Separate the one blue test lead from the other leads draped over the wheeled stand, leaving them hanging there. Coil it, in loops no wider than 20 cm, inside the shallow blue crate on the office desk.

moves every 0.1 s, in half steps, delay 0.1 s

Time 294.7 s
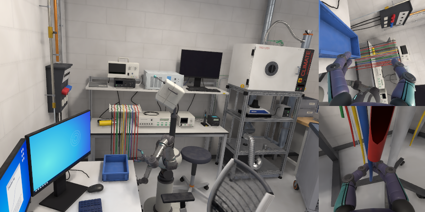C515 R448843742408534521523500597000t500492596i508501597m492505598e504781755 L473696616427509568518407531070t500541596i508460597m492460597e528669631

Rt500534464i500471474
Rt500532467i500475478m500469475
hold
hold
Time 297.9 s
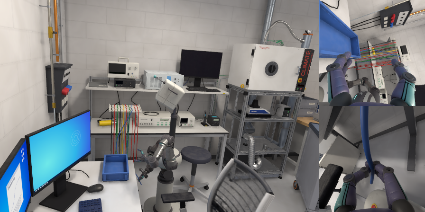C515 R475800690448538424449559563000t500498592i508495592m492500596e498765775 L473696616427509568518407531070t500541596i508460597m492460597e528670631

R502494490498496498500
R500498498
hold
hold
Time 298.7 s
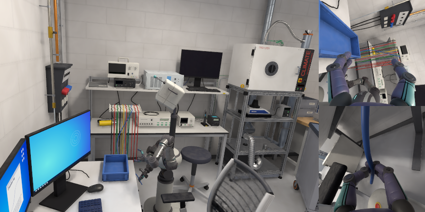C515 R476799688449538422449560562000t500498592i508495592m492500596e498765774 L473696616427509568518407531070t500541596i508460597m492460597e528670631

hold
hold
hold
hold
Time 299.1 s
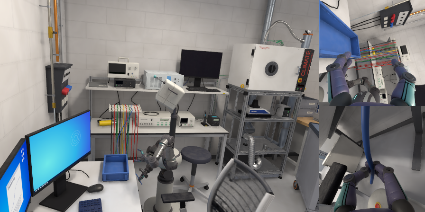C515 R475799688449538422449560562000t500498592i508495592m492500596e498765775 L473696616427509568518407531070t500541596i508460597m492460597e528670631

hold
hold
hold
hold
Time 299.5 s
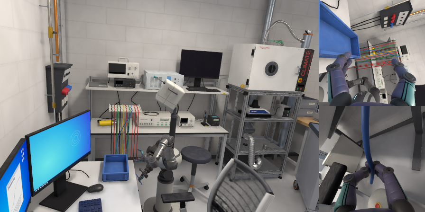C515 R475799688449538422449560562000t500498592i508495592m492500596e498765775 L473696616427509568518407531070t500541596i508460597m492460597e528670631

hold
hold
hold
hold
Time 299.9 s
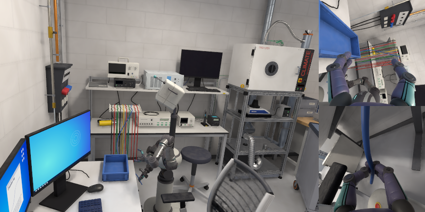C515 R475799688449538422449560562000t500498592i508495592m492500596e498765775 L473696616427509568518407531070t500541596i508460597m492460597e528670631

hold
hold
hold
hold
hold
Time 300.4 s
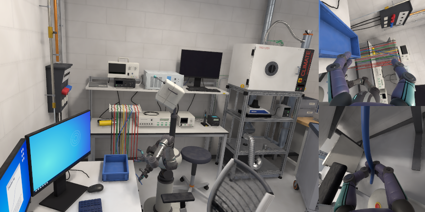C515 R475799688449538422449560562000t500498592i508495592m492500596e498765775 L473696616427509568518407531070t500541596i508460597m492460597e528670631

hold
hold
hold
hold
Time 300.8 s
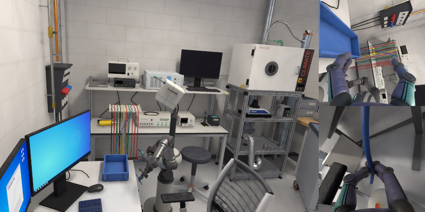C515 R475799688449538422449560562000t500498592i508495592m492500596e498765775 L473696616427509568518407531070t500541596i508460597m492460597e528670631

hold
hold
hold
hold
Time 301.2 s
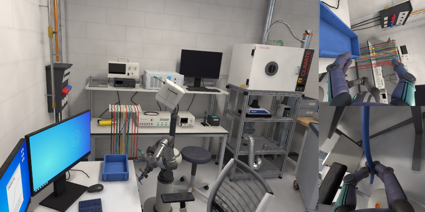C515 R475799688449538422449560562000t500498592i508495592m492500596e498765775 L473696616427509568518407531070t500541596i508460597m492460597e528670631

hold
R500498500 L500498500
R500494500e506498500 L500494500e500494500
R500488500e506490500 L500488502e500486500
R500480500e502482498 L500480502e498480500
R500474500e500476498 L500474500e498474500
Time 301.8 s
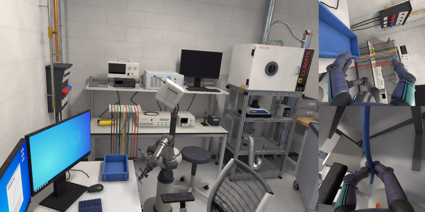C515 R475796688449538422449560562000t500498592i508495592m492500596e498763775 L473693616427509568518407531070t500541596i508460597m492460597e528667632

R500468500e500468500 L500468500e500468498
R500462500e500462500 L502462500e500462498
R500456500e500458500 L502456500e500460500
R500450500e498456502 L500450500e502458502
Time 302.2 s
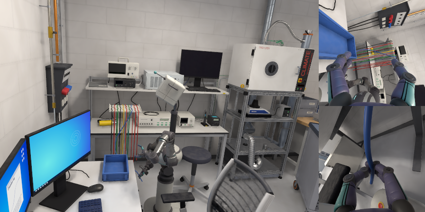C515 R475788688450538422449560562000t500498592i508495592m492500596e498755775 L473685616427509568518407531070t500541596i508460597m492460597e528659632

R500450500e496456502 L500450500e502458500
R500454500e498458500 L500454500e502458500
R500458500e500460500 L500458500e500460498
R500460500e500460500 L500460500e498460498
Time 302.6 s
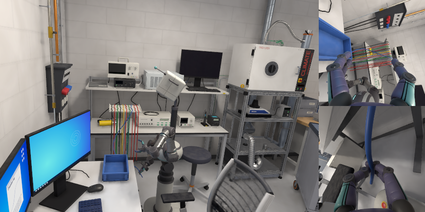C515 R475779688450538422449560562000t500498592i508495592m492500596e498747775 L473675616427509568518407531070t500541596i508460597m492460597e529652632

R500460500e500460500 L500460500e498460498
R500458500e500460500 L500460500e500460500
R500460500e500462500 L500462500e500460498
R500458500e500460500 L502460500e500460500
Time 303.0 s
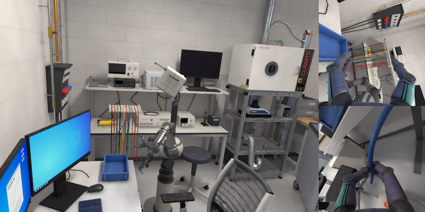C515 R475769688450538422449560562000t500498592i508495592m492500596e498736775 L473666616427509568518407531070t500541596i508460597m492460597e529641632

R500460500e500460500 L502460500e500460500
R500462500e500460500 L500460500e498460500
R500458500e500460500 L500458500e500460500
R500458500m500473477e500460500 L500458500e500460500
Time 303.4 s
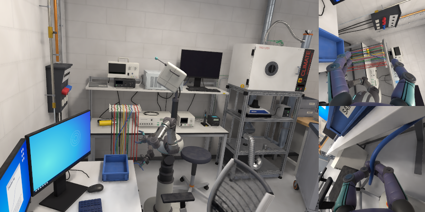C515 R476760688450538422449560562000t500498592i508496593m492498595e498727775 L473656616427509568518407531070t500541596i508460597m492460597e529632632

R500460500e500460500 L500460500e500460498
R500456500i500475479m500476479e500458500 L500458500e500460500
R500456500t500526474e500458500 L500458500e500460500
R500460500e500460500 L500460500e500460500
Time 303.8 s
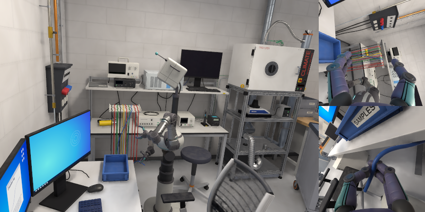C515 R476751688449538422449560562000t500500592i508499595m492496593e498718775 L473647616427509568518407531070t500541596i508460597m492460597e529623632

R500460500e500460500 L500462500e500460498
R500458500e500458500 L500458500e500460500
R500458500e500458500 L500458500e500460500
R500460500i500474478e500460500 L500462500e500460500
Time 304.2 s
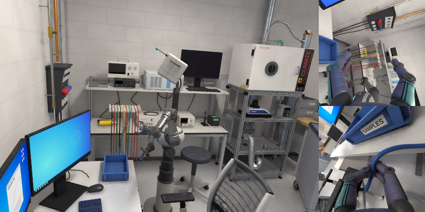C515 R475742688449538422449560562000t500500592i508498594m492495593e498709775 L473638616427509568518407531070t500541596i508460597m492460597e529614632

R500460500m500477481e500460500 L502460500e500460500
R500462500e500460500 L502460500e500460500
R500460500e500460500 L500460500e500460500
R500458500e500460500 L500460500e500460500
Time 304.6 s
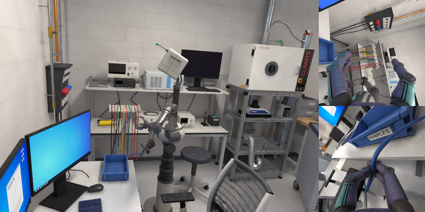C515 R475734688449538422449560562000t500500591i508497594m492495593e498703775 L473631616427509568518407531070t500541596i508460597m492460597e529607632

R500458502e500460500 L500458500e500460500
R500460502e500460500 L500460500e500460500
R500460500e500460500 L500458500e500460500
R500462500e500462498 L500460500e500460500
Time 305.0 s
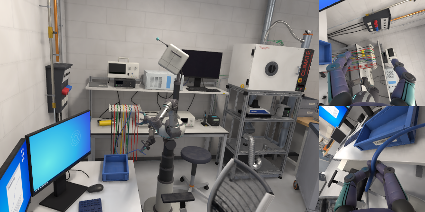C515 R475725688449538422449560562000t500500591i508497594m492495593e498694775 L473622616427509568518407531070t500541596i508460597m492460597e529598632

R500462500e500462498 L500462500e500460500
R502460500e500462500 L500462500e500460500
R500458500e500460500 L500460500e500460500
R500460500e500460500 L500460500e500460500
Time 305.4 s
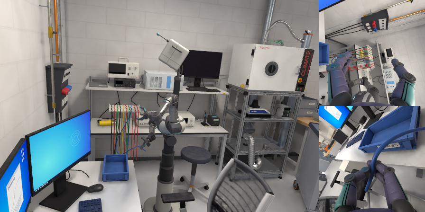C515 R476717688449538422449560562000t500500591i508497594m492495593e498685775 L473613616427509568518407531070t500541596i508460597m492460597e529590632

R500462500e502462498 L502462500e498460500
R500466500e504464498 L502466500e498460498
R500474500e504468498 L500472500e496464496
R500480500e502476498 L500480500e498476498
